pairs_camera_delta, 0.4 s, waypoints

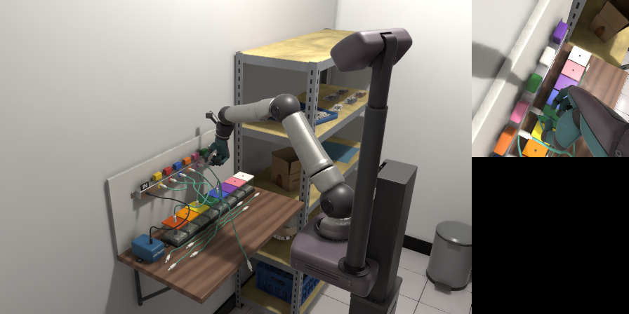R -122 31 1807, -61 79 -6, 40 37 84, 11, tips 17 29 106, 18 66 108, 6 43 74, -10 40 66, -21 39 59. Base. Camera 1854, 0 -91 -41

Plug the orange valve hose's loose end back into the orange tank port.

position x=+34 y=+12 z=-59 rotation rx=+19.6 ry=-17.5 rz=-17.2 grip=-1 thumb thumb_x=+0 thumb_y=+0 thumb_z=+0 index index_x=-1 index_y=+0 index_z=+0 middle middle_x=+0 middle_y=+0 middle_z=+0 ring ring_x=+0 ring_y=+0 ring_z=+0 little little_x=+0 little_y=+0 little_z=+0 | base forward=+0 left=+0 turn_left=+0.0
